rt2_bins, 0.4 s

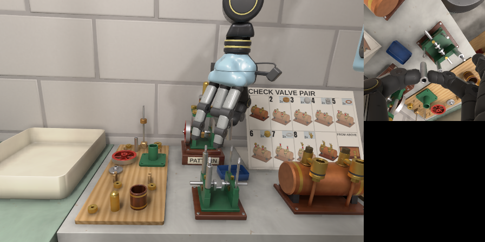R 479 358 207, 4 -1 -100, -91 40 -4, 8, tips 0 -18 157, 30 95 176, 0 14 160, -30 96 176. Base. Camera -63 310 376, 91 29 -29, 32 -95 4

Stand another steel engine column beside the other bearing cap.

0 125 120 125 127 128 126 255 128 127 129 128 128 128 128 128 128 128 128 128 128 128 128
